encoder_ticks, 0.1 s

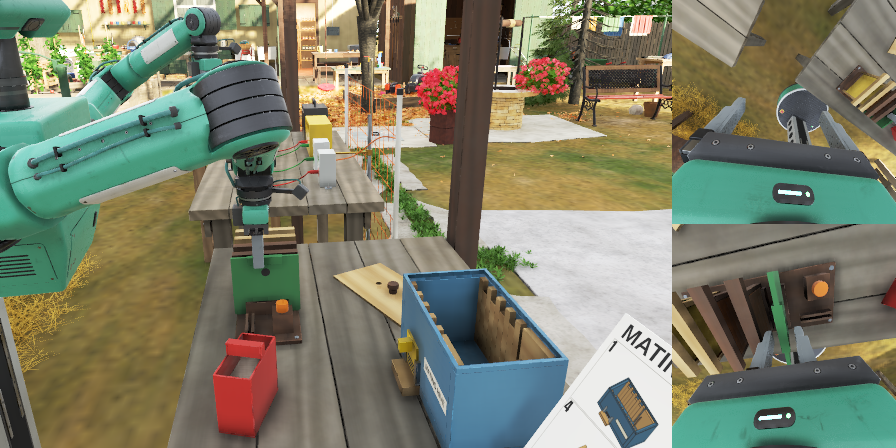R joints 111 18 -113 114 -77 67 94, 460 -13 136, -1 0 -100, -9 -100 0, 31. L joints 164 81 -129 116 115 -116 57, 382 462 381, 0 0 -100, 34 -94 0, 110. Torso joints 610. Base. Camera 410 -1004 576, 20 92 -35, 98 -21 -1
3316,2256,757,3346,1175,2814,3115,31,3913,2970,579,3366,3356,729,2696,110,610,0,0,2048

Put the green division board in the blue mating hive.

3323,2253,748,3346,1178,2804,3113,31,3914,2970,579,3365,3357,728,2696,110,609,0,0,2048
